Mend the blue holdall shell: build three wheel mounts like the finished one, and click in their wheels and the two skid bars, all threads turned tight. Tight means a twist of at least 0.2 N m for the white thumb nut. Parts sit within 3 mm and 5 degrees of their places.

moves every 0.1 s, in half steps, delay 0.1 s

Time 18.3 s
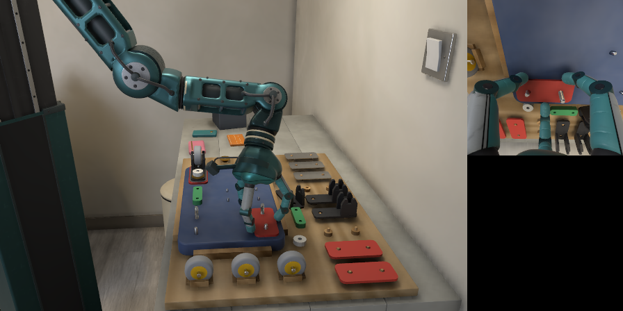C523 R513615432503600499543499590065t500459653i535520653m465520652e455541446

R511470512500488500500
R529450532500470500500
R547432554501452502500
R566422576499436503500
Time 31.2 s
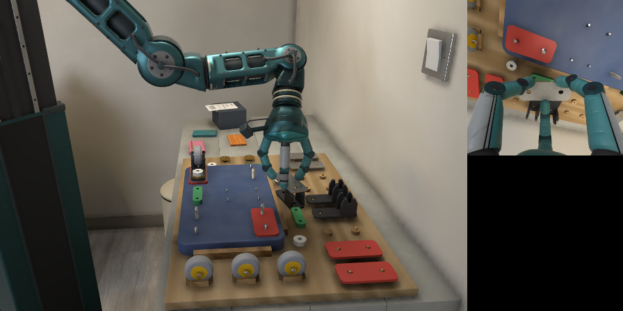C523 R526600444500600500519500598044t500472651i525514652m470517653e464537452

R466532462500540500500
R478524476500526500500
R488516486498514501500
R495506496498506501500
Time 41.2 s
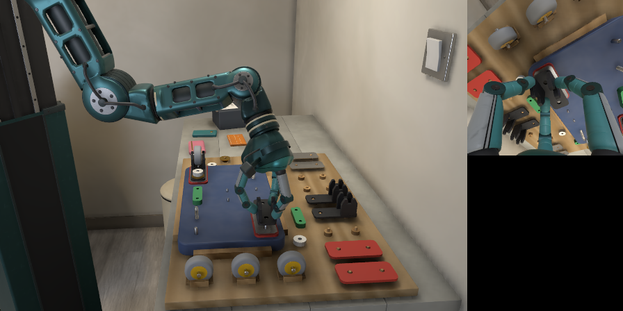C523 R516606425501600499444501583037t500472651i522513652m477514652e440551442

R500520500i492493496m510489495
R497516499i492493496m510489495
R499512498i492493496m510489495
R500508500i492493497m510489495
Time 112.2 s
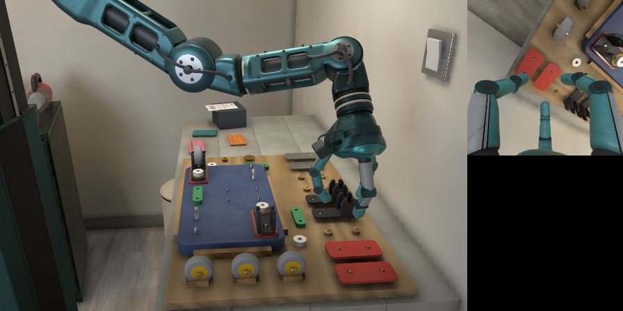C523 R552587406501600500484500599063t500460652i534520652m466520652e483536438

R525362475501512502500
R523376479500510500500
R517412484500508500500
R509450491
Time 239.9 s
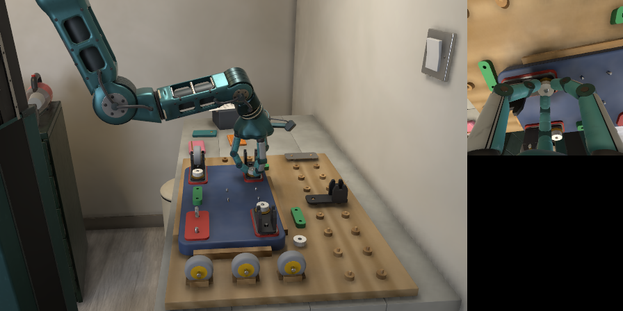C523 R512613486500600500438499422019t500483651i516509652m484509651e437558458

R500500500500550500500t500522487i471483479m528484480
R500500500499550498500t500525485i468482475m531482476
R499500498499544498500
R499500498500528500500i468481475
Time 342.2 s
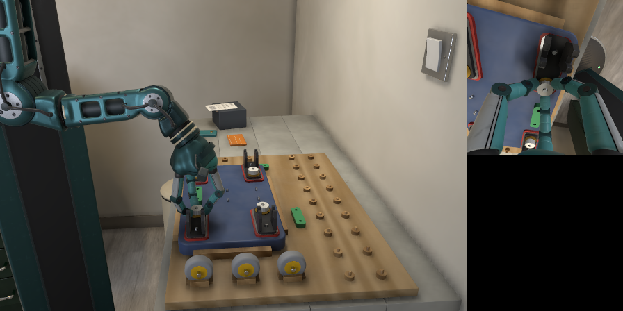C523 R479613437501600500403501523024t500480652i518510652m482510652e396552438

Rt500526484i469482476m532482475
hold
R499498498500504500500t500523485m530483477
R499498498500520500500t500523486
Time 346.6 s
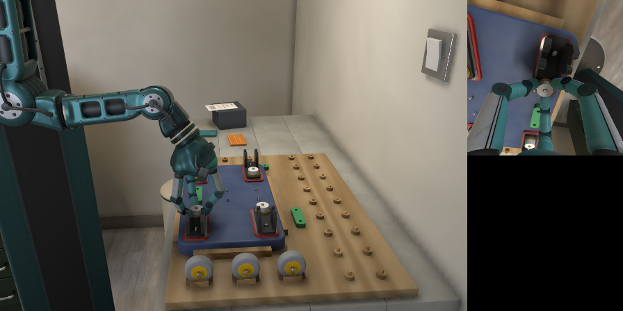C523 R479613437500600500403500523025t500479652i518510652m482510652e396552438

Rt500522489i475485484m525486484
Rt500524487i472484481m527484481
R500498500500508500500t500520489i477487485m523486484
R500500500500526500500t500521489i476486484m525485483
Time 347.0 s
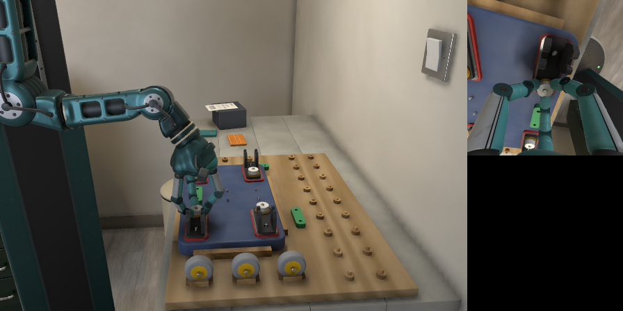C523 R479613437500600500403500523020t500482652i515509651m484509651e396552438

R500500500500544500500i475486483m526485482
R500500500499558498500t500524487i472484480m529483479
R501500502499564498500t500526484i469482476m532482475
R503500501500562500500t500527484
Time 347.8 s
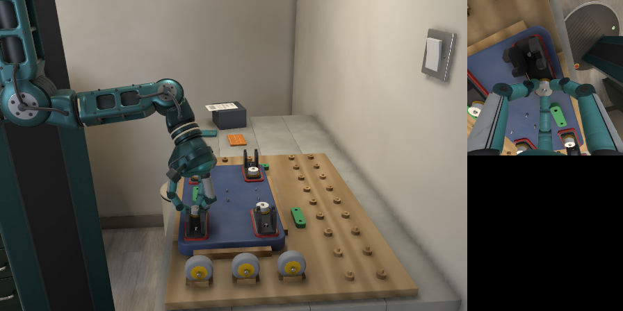C523 R479613437501600500433500574019t500481652i515508651m485509651e402552438

hold
hold
Rt500519490i479488487m521487486
Rt500505498i495497498m505497498
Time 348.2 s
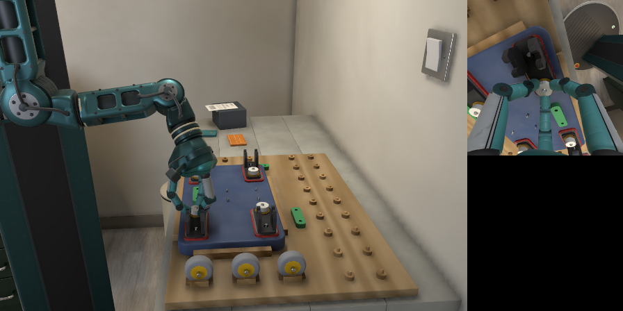C523 R479613437500600500433500574019t500481652i515508651m485509651e402552438

Rt500499500i501500500m499500500
Rt500499500m499501500
Rt500498499i501500499m499501499
Ri501500499m499501499
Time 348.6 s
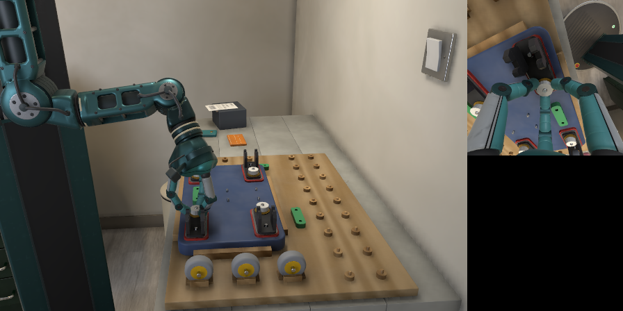C523 R479613437501600500433500575024t500479652i517510652m483510652e402552438

Rt500495500i504502500m495503500
R499500498t500495501i506503501m494504501
Rt500496501i506503501m495503501
Ri503502501
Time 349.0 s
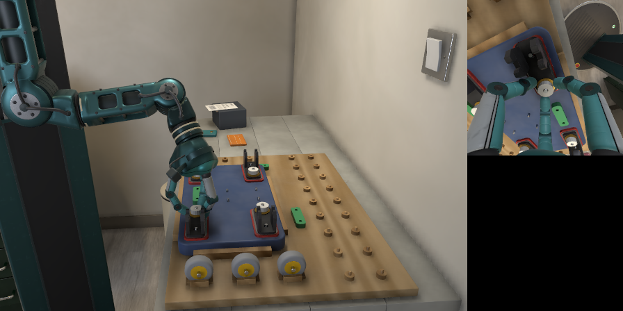C523 R479613437501600500434500575034t500474652i522513652m478513652e403552438

Rt500499500
R498500501500496500500
R500500500500488500500
R500500500500472500500
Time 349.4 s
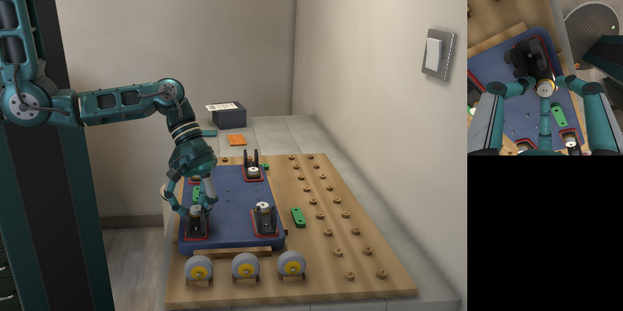C523 R479613437501600500432500573038t500473652i524514652m477514652e402552438

R500500500500454500500
R500500500500442500500
R500500500500438500500
R500498500500446500500
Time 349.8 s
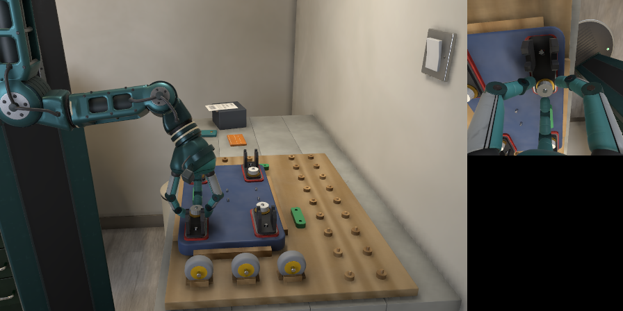C523 R479613437500600500411500546038t500473652i524514652m477514652e399552438

R499500498500458500500
R500500500499478498500
R500500500499492498500
hold
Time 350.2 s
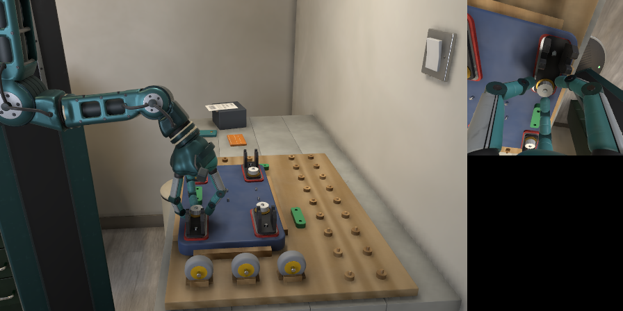C523 R479613437501600499403501523038t500473652i524514652m477514652e396552438

hold
Rt500503500i497498500m502499500
Rt500509500i492495500m507496500
Rt500502500i498499499m501499500
Rt500509496i487493494m512493495
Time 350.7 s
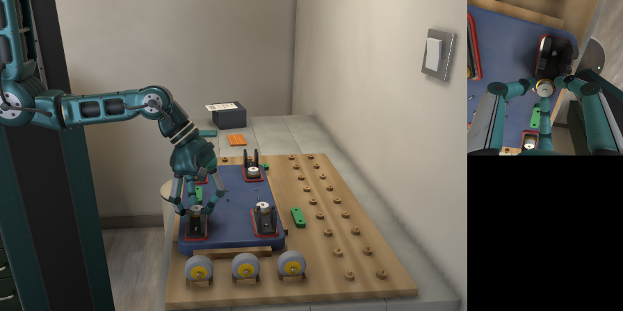C523 R479613437501600499403501523032t500477652i521512653m478512652e396552438

Rt500503500i497498500m502499500
Rm499500501
Rt500507497i492495496m509495496
Rt500517490i478487485m524486485
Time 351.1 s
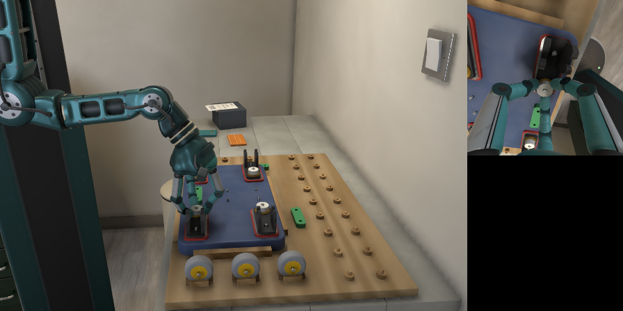C523 R479613437501600499403501523024t500480652i517510652m482511652e396552438

Rt500522487i473484479m529484480
hold
R500498500500506500500t500521488
R500500500500524500500t500522487i473485480m528484480
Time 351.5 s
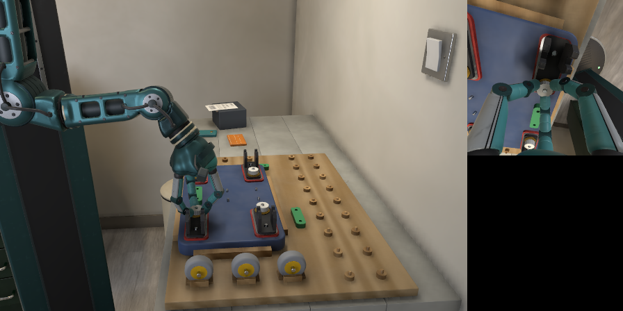C523 R479613437500600499403501523019t500482651i515509650m484509651e396552438

R500500500500544500500t500523487i472484479m529483479
R500500500501558502500t500524486i470483477m530483478
R499500498501564502500
R497500499500562500500t500523486
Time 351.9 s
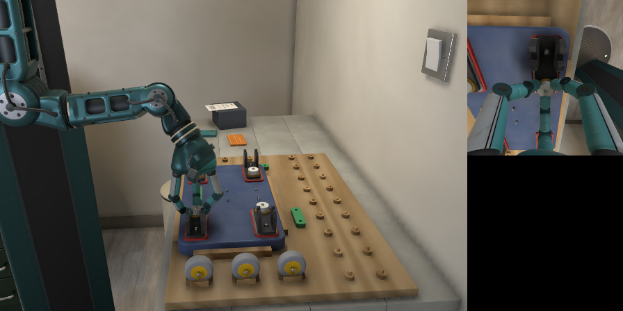C523 R480613437500600500412500547019t500483650i516509651m485509650e398552438

R499498503499550498500m530483477
R500500504500530500500
R502500504
Ri472484478m532482476
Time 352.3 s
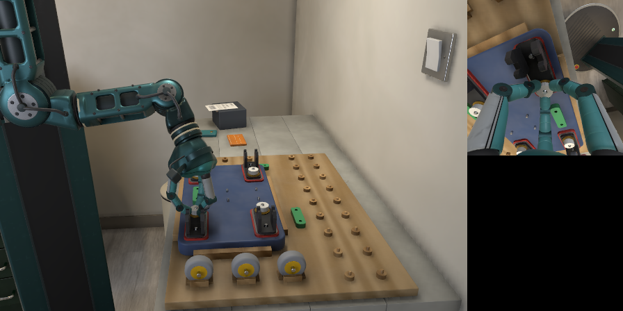C523 R479613437501600500432501574018t500483650i514508650m483510651e402552438

hold
hold
hold
R502498504t500511494i484491490m518490490
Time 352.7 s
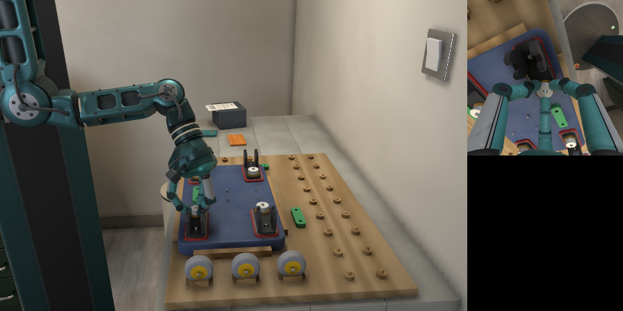C523 R479613437500600500433500574018t500483650i514508650m483510651e402552438

Rt500499500i499500500m501500500
Ri501500500m499500500
Rt500499500i501501500
Rt500499500i501501500m499501500
Rt500498500i501501500m498501500
Rt500490500i509505500m492505500
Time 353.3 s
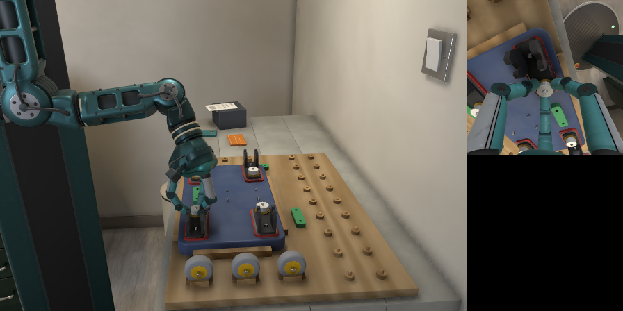C523 R479613437500600500433500575024t500480651i517510651m481511651e403552438

Rt500486501i513507501m491505501
Rt500490501
Ri506503501
Rt500499501
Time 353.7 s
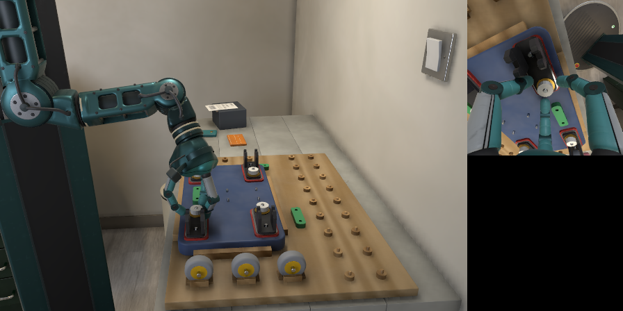C523 R479613437500600500433500575047t500468651i527516652m473516652e403552438

R500496500
R500488500
R500474500
R509464500500494500500
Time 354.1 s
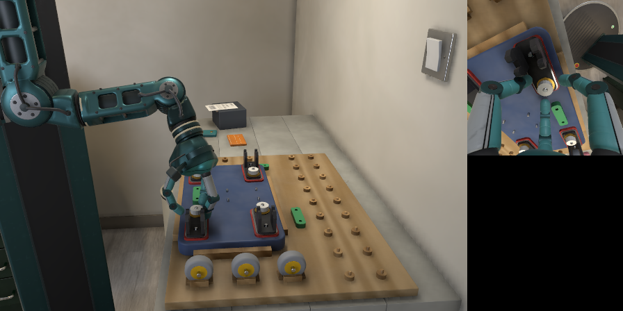C523 R479612437500600500433500575050t500467652i529517652m472516652e403552438

R530456500500486500500
R564464502500470500500
R602484504500452500500
R626504507500440500500
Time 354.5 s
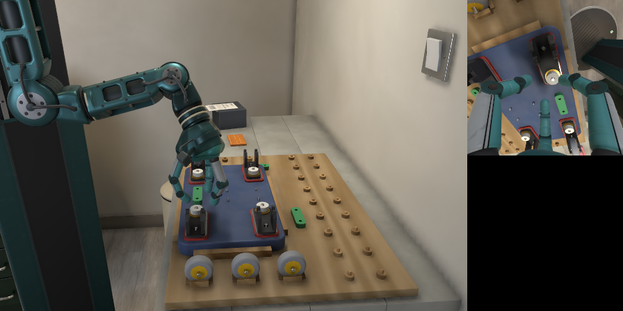C523 R486604437500600500426500567050t500467652i529517652m472516652e408552439

R632514508500438500500
R609516507499448498500
R569516506501464497500
R533512503501480497500
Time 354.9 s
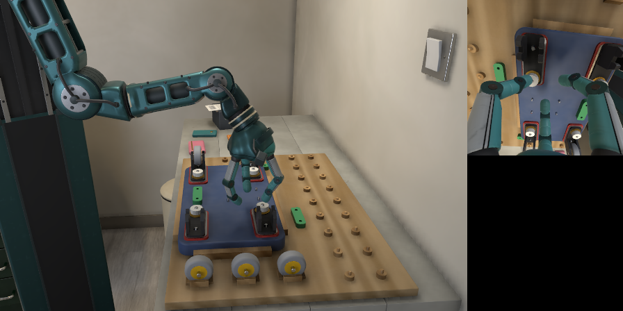C523 R511606439499600500405499531050t500467652i529517652m472516652e428549440

R510506501
hold
hold
R501500502
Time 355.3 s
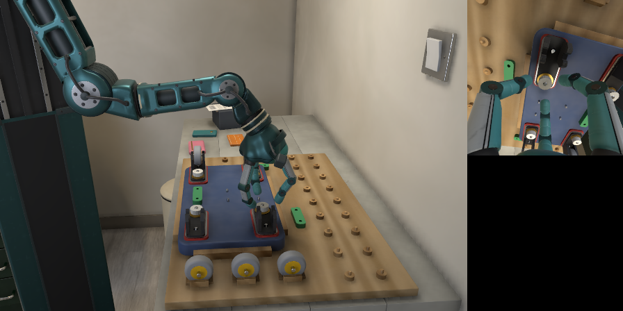C523 R515607440500600500403500523050t500467652i529517652m472516652e432548440

hold
hold
hold
R497506499t500503500i498499500m502499500
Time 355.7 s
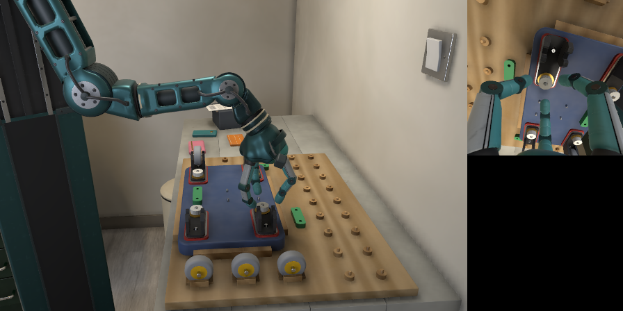C523 R515607440500600500403500523050t500467652i529517652m472516652e432548440

R499514498t500508500i493496500m507496500
R499518498t500512500i490494500m510494500
R500516500t500512500i490494500m510494500
R500518500501498502500t500505500i490494500m506497500
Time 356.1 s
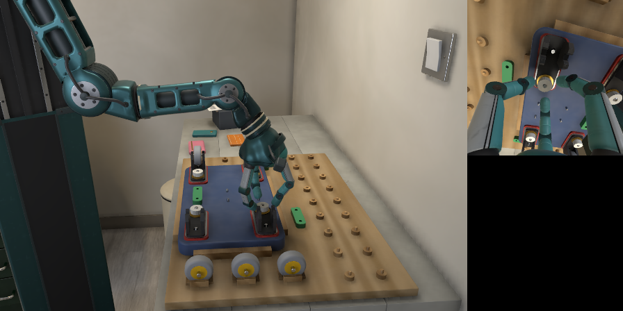C523 R515610440500600500403500523036t500474653i524514652m477513652e432548440

R500516500t500505500i496498500m504498500
R497512499t500501500i498499500m501499500
Rt500511495i489493493m513492493
Rt500520489i476486484m524486484
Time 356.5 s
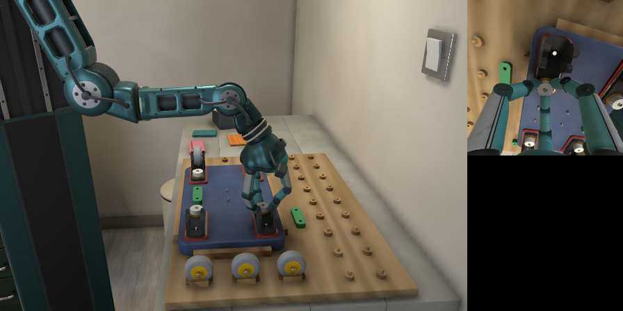C523 R515612440500600500402500522023t500480653i517510653m483510653e433548440

Rt500524486i472484480m529483479
hold
Rt500525486i471483479m531482478
Rt500526485i470483478m532481476
R498500501498504501500
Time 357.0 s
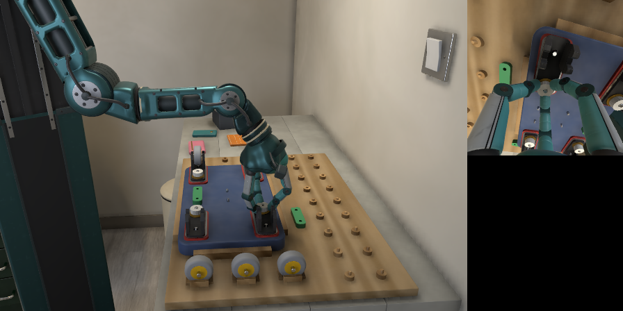C523 R515613439500600500403500522019t500482652i515509651m484509651e432548440

R498500501498520501500
R498500501500540500500m532481476
R498500501500556500500
R498500501500564500500t500525485m531481476
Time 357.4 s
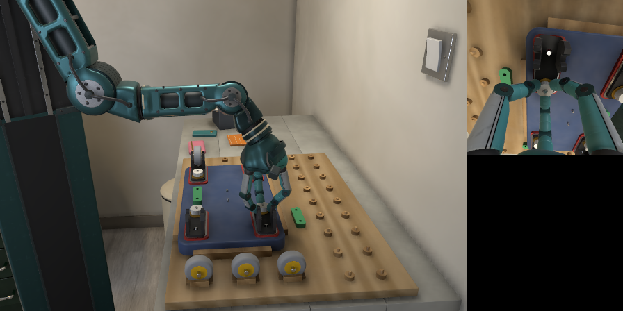C523 R515613439500600500408500540019t500483651i515509651m484509652e433547441

R499500503500562500500i472484479
R499500503500554500500t500524486i472484480m531481477
R499500503500534500500
hold
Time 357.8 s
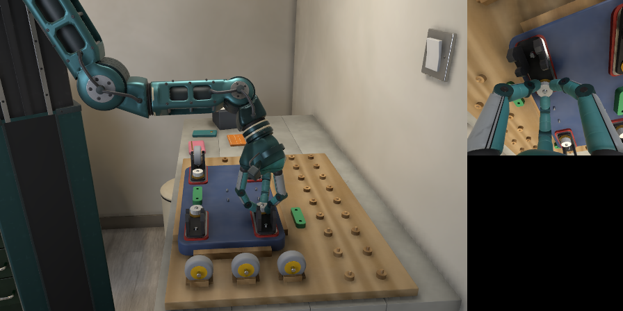C523 R515613439500600500431500572019t500483651i514508651m483510652e437546443

R501500502
Ri473485480m531481477
hold
hold
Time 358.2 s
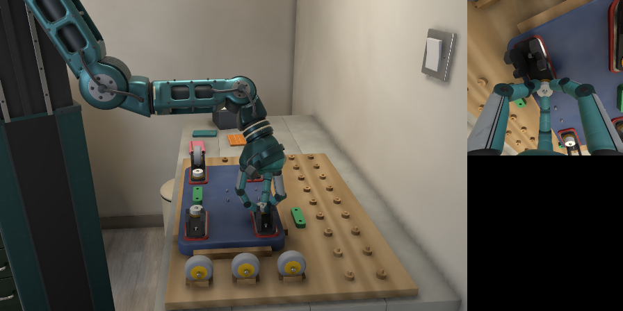C523 R515613439500600500432500574019t500483651i514508651m483510652e438545443

Rt500520488i476487484m527483481
Rt500509496i489494495m512492494
R499498503t500499500i500500501m500500501
Rt500499500i501500500m499500500
Rt500499499i501501499m499501499
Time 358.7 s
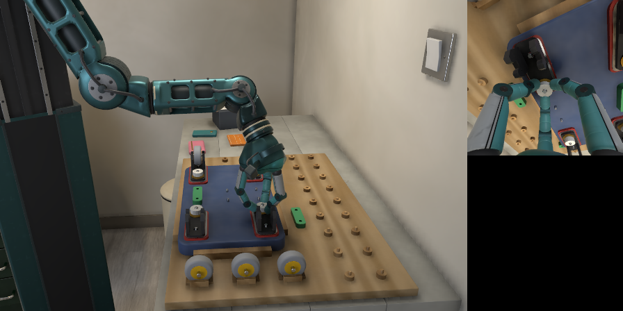C523 R515612439500600500433500574022t500481652i515509652m482510653e438545443

Rt500499499i502501499m499501499
R501500502t500497500i504502500m496502500
Rt500494500i507504500m495503500
Rt500493501i505503501m496502501
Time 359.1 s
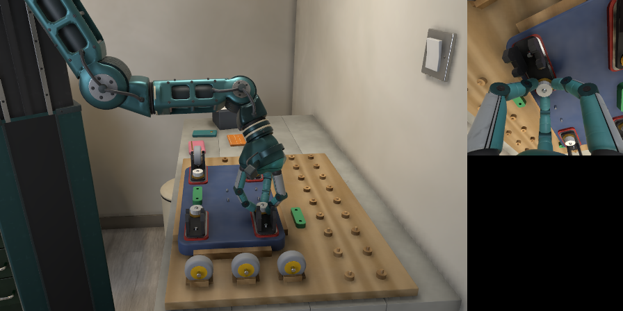C523 R515613440500600500433500574028t500478652i519511651m480512652e438545443

Rt500496501
Ri502501501
R500500500500498500500
R500500500500494500500
R499500498500480500500
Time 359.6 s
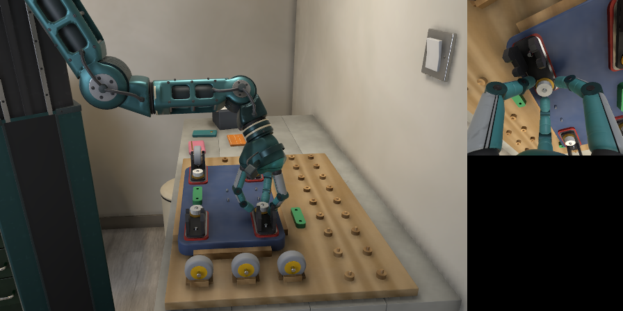C523 R515613440500600500432500574038t500473653i523513652m477514653e438545443

R499500498500462500500
R500500500500446500500
R500500500500436500500
R500500500500440500500
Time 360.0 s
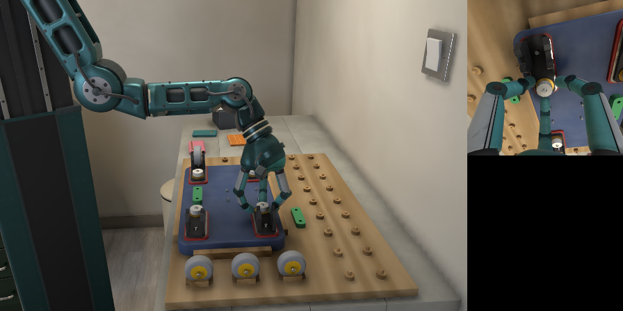C523 R515613440499600500416499555038t500473653i524514652m477514653e435547442

R499500498499452498500
R500498500499470498500
hold
R500500500
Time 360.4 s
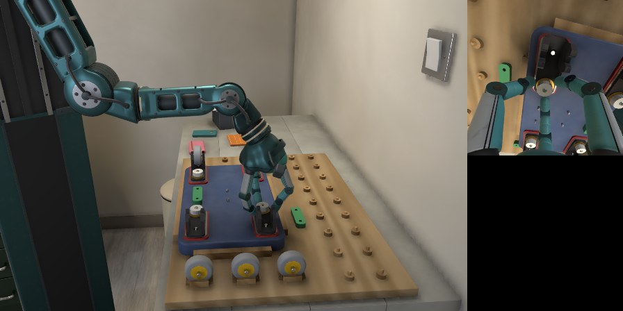C523 R515612440500600499403500523038t500473653i524514652m477514653e432548440

hold
Rt500502500i499499500m502499500
Rt500508500i494496500m507496500
Rt500511500i491495500m505497500
Rt500506500i496497500m505497500
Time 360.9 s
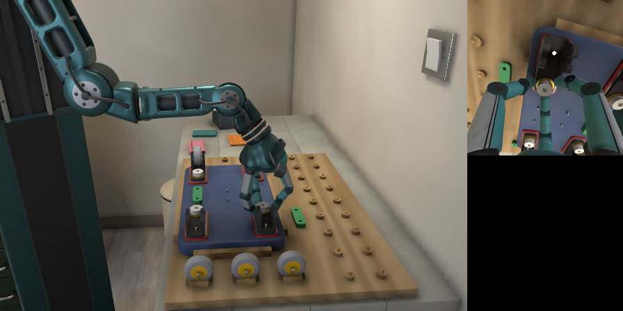C523 R515612440500600499403500522033t500475653i522513652m479512653e432548440

Ri495497500m505497500
Rt500507497i492495496m509495496
Rt500516492i482489489m518490489
Rt500515493i483490490m516491490
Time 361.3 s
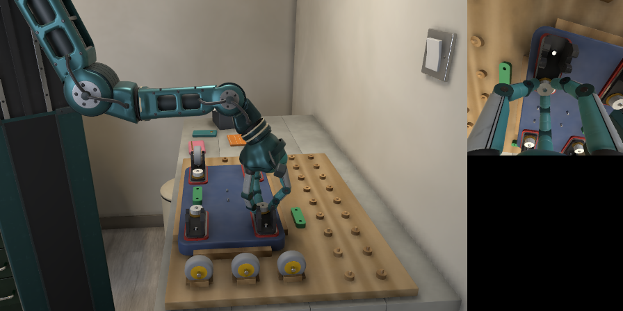C523 R515612440500600499403500522021t500481653i517510653m484509653e432548440

R500500500500502500500i485491492m514492492
R500500500500516500500i485491491
R500500500500536500500i485491491m515491491
R500500500500554500500t500516492i483489490m518489490
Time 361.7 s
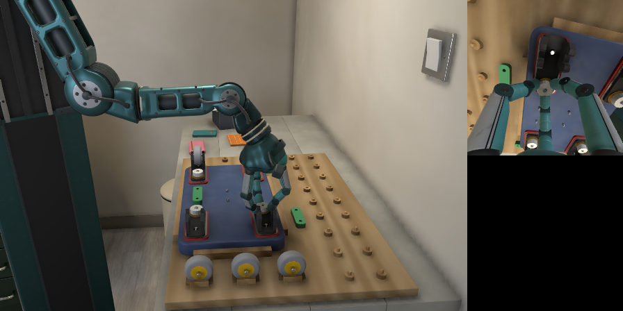C523 R515613440500600500404500530020t500481653i516509652m484509652e433548440

R499500498500564500500t500519490i480488487m520488487
R499500498500562500500t500521489i478486485m523486485
R497500499501556502500i476485484
R497500499500536500500t500520489i475485483m523486484
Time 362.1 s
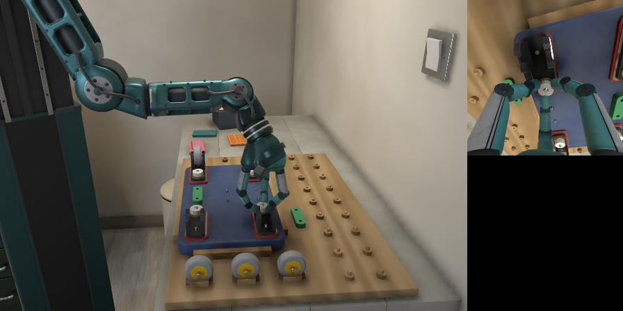C523 R515613440500600500425500566019t500483652i516509652m485509652e436546442

R496500500500516500500i475484483m523486485
Ri475485484
R497500499i475484483
hold
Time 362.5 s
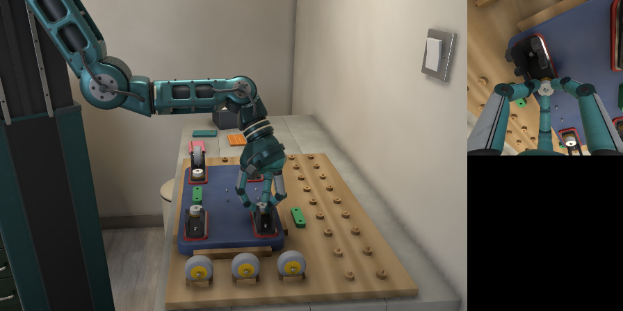C523 R515613440500600500433500574019t500483652i516509652m485509652e438545443

hold
Rt500512494i484490491m515491492
R495498498t500502499i497498499m503498499
R495498498500498500500t500499500i501500500m499500500
R497500499500492500500t500499500i501501500m499501500
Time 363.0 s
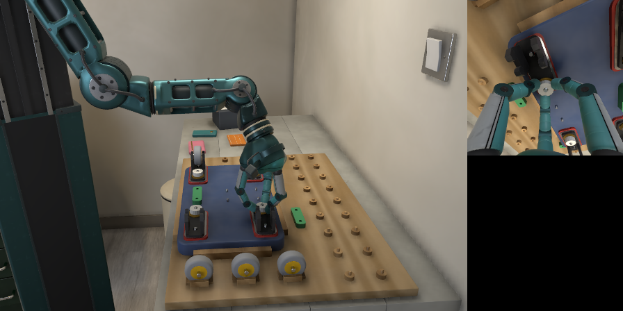C523 R515612440500600500433500574021t500481652i517510652m484509652e438545443

R497500499500476500500t500499499i502501499m499501499
R497500499500458500500t500498499m499501499
R497500499500442500500t500493500i505503500m495503500
R500498500500436500500t500492500m494504500
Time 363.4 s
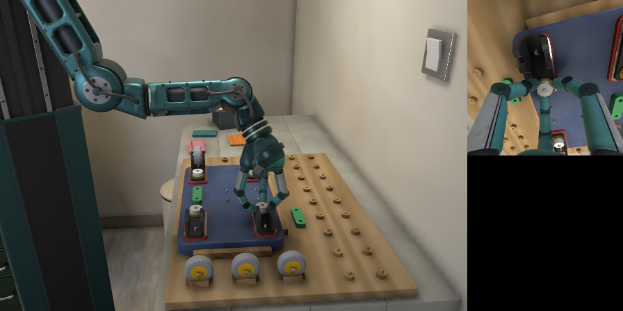C523 R515613440500600500419500558026t500479652i519511651m482511652e436546442

R502498499500444500500t500495501
R502500499502456499500m498501500
R502500499502474499500
R500500500
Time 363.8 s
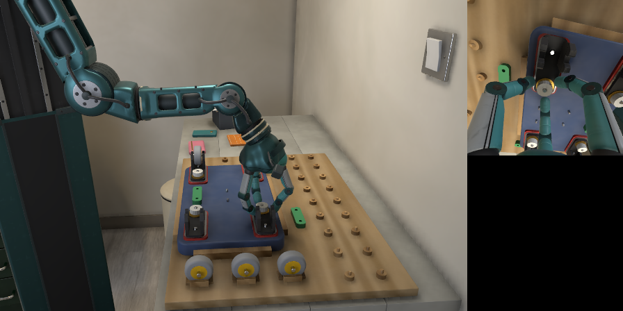C523 R515612439500600500403500524038t500472653i523513652m476514652e433548440

R500500500500498500500
hold
hold
Rt500503500i498499501m501499501
Rt500509500i493496501m506496501
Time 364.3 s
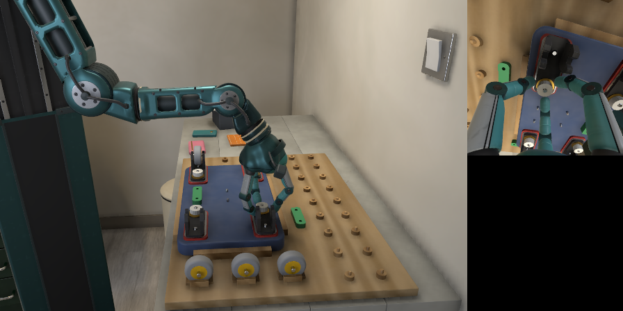C523 R515613440500600500402500522038t500473653i523513652m477514652e432548440

Rt500506500i496497500m505497500
Rt500509496i489494495m511494495
Rt500518491i477487486m523487487
Rt500527484i469482477m531482477
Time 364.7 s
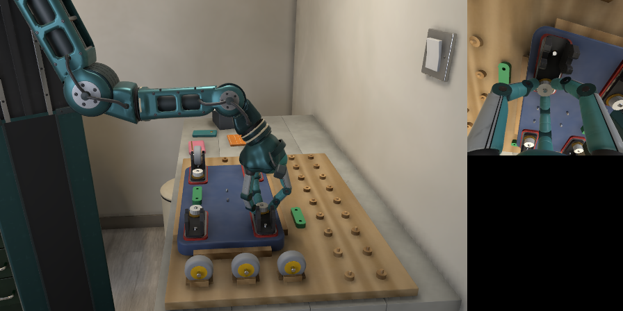C523 R515613439500600500403500522022t500480652i516509651m483510651e432548440

R498498501500504500500t500528484i468482476m532482476
R498498501500520500500
R498498501500540500500
R499498503500556500500
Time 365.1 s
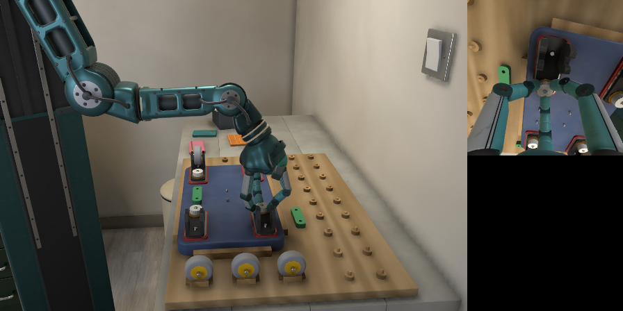C523 R515613439499600500405499531019t500482651i515508650m484509651e433548440

R499498503500564500500
R500498504500562500500
R502498504499554498500i471483478
R504498503499536498500
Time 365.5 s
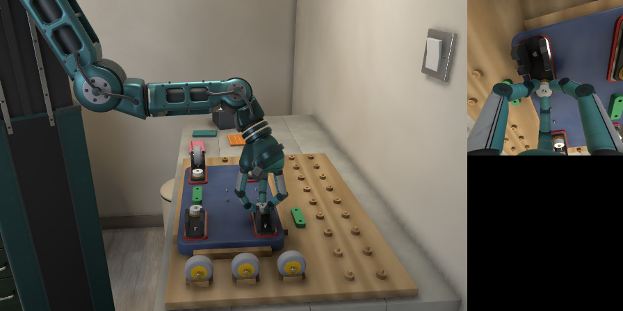C523 R514613439500600501425499566019t500482651i514508650m484509651e436546442

hold
hold
hold
Rt500515493i484491491m516490490
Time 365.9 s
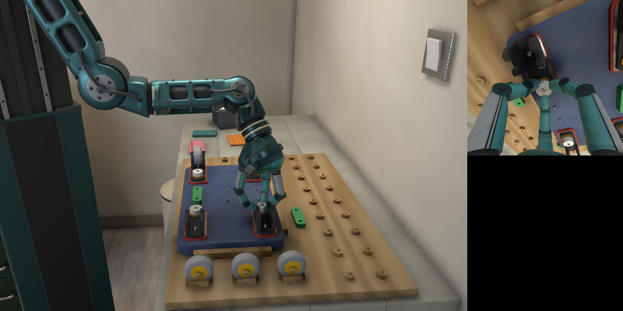C523 R514613440500600500432500573018t500480652i514508650m485509651e438546443

Rt500499500i499500500m501500500
R503498496i501500500m499500500
Rt500499500i501501500m499501500
Rt500499499i501501499m499501499
